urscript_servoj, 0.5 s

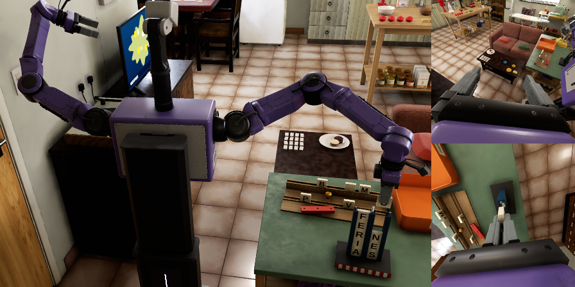R joints 141 57 -119 82 91 -95 166, -100 -724 289, 1 0 -100, -98 18 0, 10. L joints 148 71 70 70 117 110 -90, 480 378 652, 37 -82 -43, -93 -34 -13, 94. Torso joints 820. Base. Camera -1214 -348 1148, 85 12 -52, 12 -99 -3
servoj([2.4537, 0.9910, -2.0752, 1.4280, 1.5850, -1.6502, 2.8990]) # right
rq_move(228) # right
servoj([2.5746, 1.2329, 1.2152, 1.2238, 2.0347, 1.9201, -1.5791]) # left
rq_move(0) # left
set_torso([0.820])
set_base([0.000, 0.000, 0.0000])

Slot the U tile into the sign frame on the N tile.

servoj([2.4242, 0.9991, -2.0229, 1.4548, 1.5728, -1.5875, 2.8645]) # right
rq_move(235) # right
servoj([2.5753, 1.2332, 1.2154, 1.2249, 2.0344, 1.9198, -1.5780]) # left
set_base([0.000, 0.000, 0.0001])
